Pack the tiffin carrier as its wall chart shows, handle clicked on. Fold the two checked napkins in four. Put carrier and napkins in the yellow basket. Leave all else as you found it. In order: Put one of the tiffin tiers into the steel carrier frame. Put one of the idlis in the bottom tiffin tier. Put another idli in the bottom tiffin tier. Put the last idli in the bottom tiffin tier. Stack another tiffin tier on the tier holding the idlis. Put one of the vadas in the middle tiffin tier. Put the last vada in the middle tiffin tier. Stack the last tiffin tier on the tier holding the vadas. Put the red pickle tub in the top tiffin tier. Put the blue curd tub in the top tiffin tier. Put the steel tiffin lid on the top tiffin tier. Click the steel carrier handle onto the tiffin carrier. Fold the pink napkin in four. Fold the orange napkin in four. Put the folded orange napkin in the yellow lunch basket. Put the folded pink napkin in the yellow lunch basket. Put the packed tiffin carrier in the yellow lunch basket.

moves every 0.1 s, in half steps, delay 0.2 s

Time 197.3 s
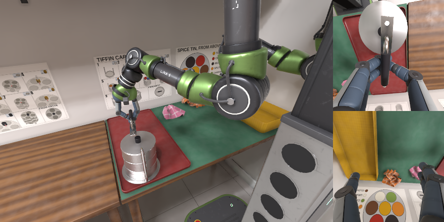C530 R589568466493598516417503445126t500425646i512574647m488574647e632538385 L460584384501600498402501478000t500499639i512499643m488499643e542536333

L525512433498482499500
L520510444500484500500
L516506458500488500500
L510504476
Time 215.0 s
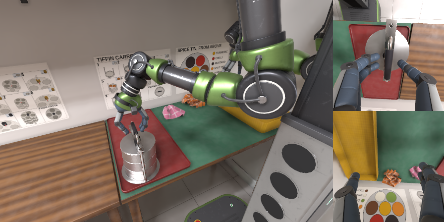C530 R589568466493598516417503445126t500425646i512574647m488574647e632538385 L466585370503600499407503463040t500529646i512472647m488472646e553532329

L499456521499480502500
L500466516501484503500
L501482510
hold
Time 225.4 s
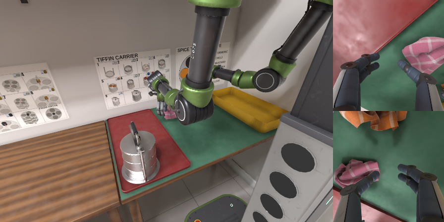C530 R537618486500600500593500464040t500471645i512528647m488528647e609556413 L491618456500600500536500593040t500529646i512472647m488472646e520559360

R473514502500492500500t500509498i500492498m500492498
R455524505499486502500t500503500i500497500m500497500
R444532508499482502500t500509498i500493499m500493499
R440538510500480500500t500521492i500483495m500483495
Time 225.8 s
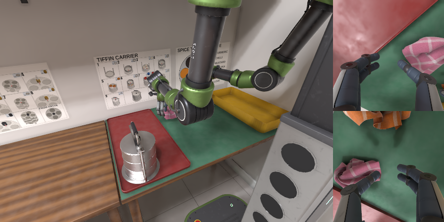C530 R534620486500600500594500467033t500475644i512525646m488525646e608556414 L491619456500600500536500593040t500529646i512472647m488472646e520559360

R441542508500478500500t500504499i500496499m500496499
R449552506t500493503i500504502m500504502
R462558505i500509503m500509503
R476554502
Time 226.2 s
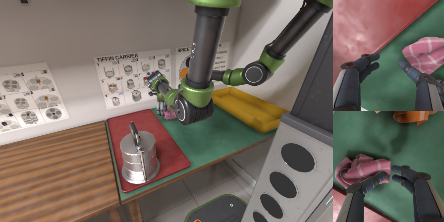C530 R524627488500600500598500478012t500487641i512516644m488516644e600552421 L491619456500600500536500593040t500529646i512472647m488472646e520559360

R486540501
R494524499
hold
hold
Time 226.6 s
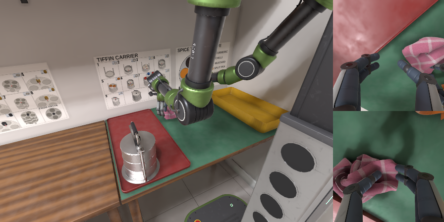C530 R520635488500600500598500480030t500476646i512523646m488523646e593547427 L491619456500600500536500593040t500529646i512472647m488472646e520559360

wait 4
R503496499
hold
hold
hold
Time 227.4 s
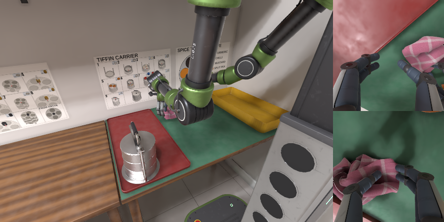C530 R520636488500600500598500480030t500476646i512523646m488523646e593546427 L491619456500600500536500593040t500529646i512472647m488472646e520559360

R501500498
R501506498
R500510500
R501512498
R501512498
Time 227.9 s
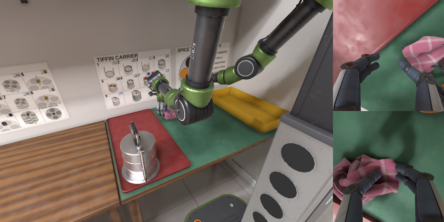C530 R520636488500600500598500480030t500476646i512523646m488523646e593546427 L491619456500600500536500593040t500529646i512472647m488472646e520559360

R502510497
hold
R504508498t500499500
R504506498
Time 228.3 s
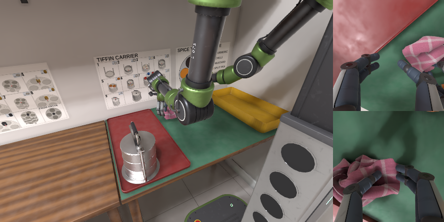C530 R520637489500600500598500480030t500476645i512524646m488524646e591545428 L491618456500600500536500593040t500529646i512472647m488472646e520559360

Rm500500501
Rt500498501i500499501
hold
R504506498500498500500
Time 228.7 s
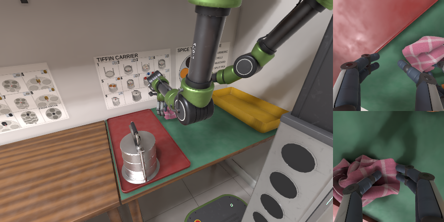C530 R520637489500600500598500480030t500476645i512524646m488524646e591545428 L491619456500600500536500593040t500529646i512472647m488472646e520559360

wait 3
Rt500505500i500495500m500495500
hold
R504504498t500505500
Rt500506500i500499500m500499500
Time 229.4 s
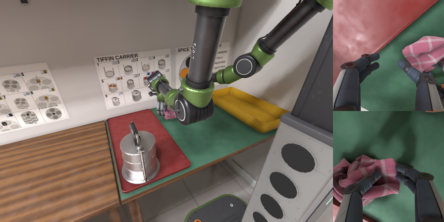C530 R520637489500600500598500480029t500477646i512523647m488523647e591545429 L491619456500600500536500593040t500529646i512472647m488472646e520559360

Rt500506500
R502504497t500506500
Rt500506500
Rt500504498i500497499m500497499
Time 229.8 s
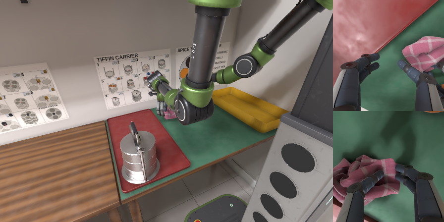C530 R519637489500600500598500480024t500482646i512523647m488522647e591545429 L491619456500600500536500593040t500529646i512472647m488472646e520559360

Rt500510496i500491498m500491498
R507506497t500515493i500487496m500487496
Rt500514494i500486496m500487496
R501504498t500510496m500490497
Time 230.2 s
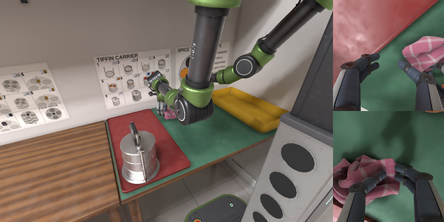C530 R520637489500600500598500480013t500489644i512520646m488518646e592545428 L491619456500600500536500593040t500529646i512472647m488472646e520559360

R501498498t500493505i500503503m500503503
Rt500493506i500502503m500502503
Rt500495505i500501503m500501503
Rt500501502i500498502m500498502
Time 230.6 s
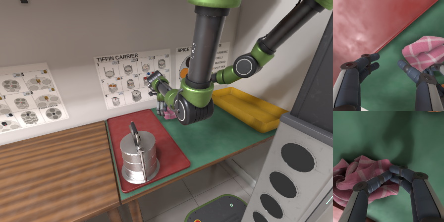C530 R520638489500600500598500480000t500496642i512512645m488510645e591545429 L491619456500600500536500593040t500529646i512472647m488472646e520559360

Rt500503501i500497501m500497501
Rt500502500i500498500m500498500
R505504496t500485500i500507500m500509500
R509504496t500473499i500519500m500520499
R512504496t500466498i500526499m500528499
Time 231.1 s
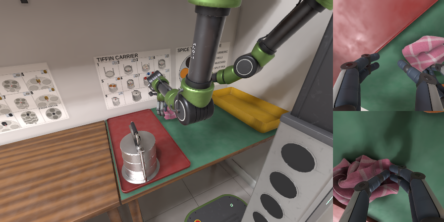C530 R520637489500600500598500480000t500495646i512510647m488509647e592545428 L491619456500600500536500593040t500529646i512472647m488472646e520559360

R516502496t500470497i500525499m500526498
R516502496t500479497i500516499m500514499
R519500495t500496500i500509500m500506500
R519500495t500508502m500495501
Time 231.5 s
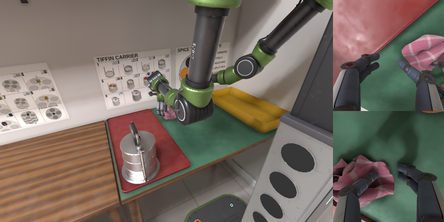C530 R521638488500600500598500480049t500464644i512530646m488532646e593546428 L491619456500600500536500593040t500529646i512472647m488472646e520559360

R519500495t500512503i500502501m500493502
R519500495i500499501m500493501
R518502497t500507501i500495501m500494501
R518504497i500493501
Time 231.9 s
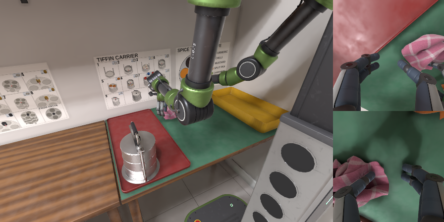C530 R524637488500600500598500481056t500463644i512538646m488534646e595548426 L491619456500600500536500593040t500529646i512472647m488472646e520559360

R521504496t500506500i500494500m500499500
R522504495t500506500i500495500
R522504495
R519504495t500506500m500502500
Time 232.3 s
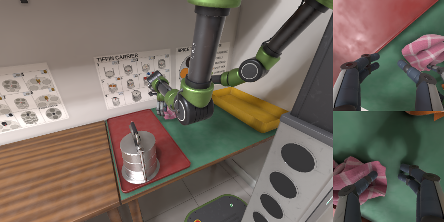C530 R526637488499600500598501481046t500467646i512532646m488528646e597549425 L491619456500600500536500593040t500529646i512472647m488472646e520559360

R516504496
R512504496499500497500
R509506496t500505499
hold
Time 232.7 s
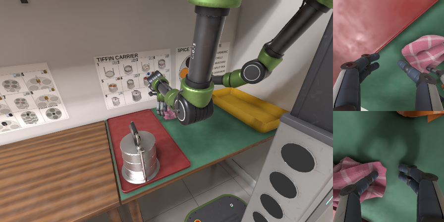C530 R528637488499600500598501481044t500469646i512530646m488530646e599550423 L491619456500600500536500593040t500529646i512472647m488472646e520559360

hold
R507504497
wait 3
R505506496499500495500t500503499
R505506496498500492500
R505508496498500492500
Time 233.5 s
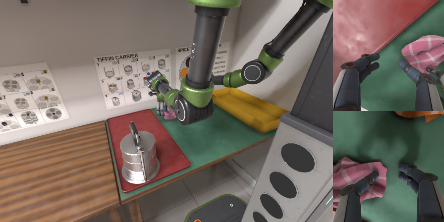C530 R529637488500600500598500481043t500470645i512530646m488530646e600551423 L491619456500600500536500593040t500529646i512472647m488472646e520559360

Rt500503500
hold
R507506497
hold
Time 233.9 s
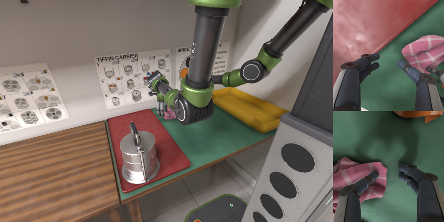C530 R528637488502600500598498481043t500470645i512530646m488530646e598550424 L491619456500600500536500593040t500529646i512472647m488472646e520559360

hold
R505508496t500502500
Rt500502501
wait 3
R507508497499500495500t500506500i500495500m500495500
Rt500512500i500488500m500488500
R507508497498500492500t500501500
R508508495t500504499i500499500m500499500
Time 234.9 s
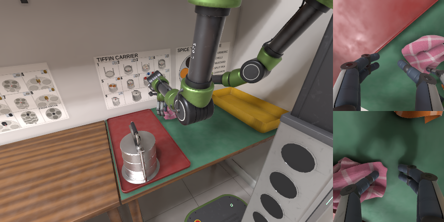C530 R528637488503600500598497481040t500470646i512527646m488528646e598550424 L491619456500600500536500593040t500529646i512472647m488472646e520559360

Rt500512497i500496499m500496499
Rt500518495i500493497m500493497
R508506495t500521493i500489496m500489496
Rt500496501i500499501m500499501
